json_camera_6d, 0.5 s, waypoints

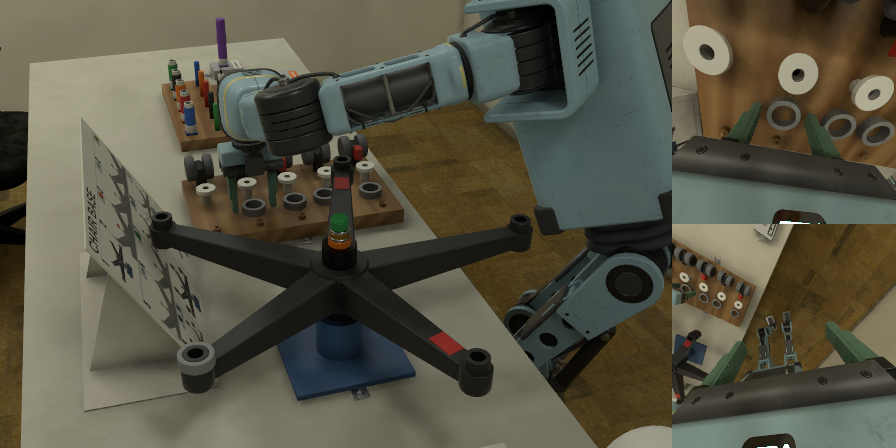R 175 -576 1632, 0 86 52, 51 -44 73, 110. L -155 -41 1588, 1 86 51, 95 -16 25, 61. Base. Camera 803, 0 -86 -52
{"right": {"position": [0.175, -0.576, 1.632], "rotation": [-0.859, -0.263, 0.440, 0.513, -0.444, 0.735], "gripper": 0.110}, "left": {"position": [-0.155, -0.041, 1.588], "rotation": [-0.298, -0.484, 0.823, 0.954, -0.164, 0.249], "gripper": 0.061}, "base": [0.000, 0.000, 0.000]}

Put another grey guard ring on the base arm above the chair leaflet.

{"right": {"position": [0.175, -0.576, 1.632], "rotation": [-0.859, -0.263, 0.440, 0.513, -0.444, 0.735], "gripper": 0.110}, "left": {"position": [-0.155, -0.039, 1.590], "rotation": [-0.299, -0.486, 0.821, 0.954, -0.164, 0.250], "gripper": 0.038}, "base": [0.000, 0.000, 0.000]}
